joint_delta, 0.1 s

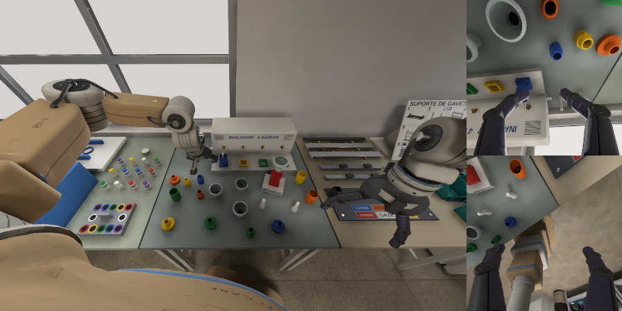R joints 136 17 -137 116 -44 32 -73, 336 -197 236, -10 3 -99, -27 -96 0, 126, tips 0 -74 146, 0 74 147. L joints 90 40 -102 106 -74 -29 81, 469 302 126, 42 12 -90, -28 96 0, 50, tips 0 34 146, 0 -33 147. Torso joints 564. Base. Head 21 45. Camera 94 30 615, 65 25 -72, 36 -93 0

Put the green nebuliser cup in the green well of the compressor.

R494499498500502494500500t500500500i500500500 L547500391611478464716501t500500500i500499500 T504 B500500500
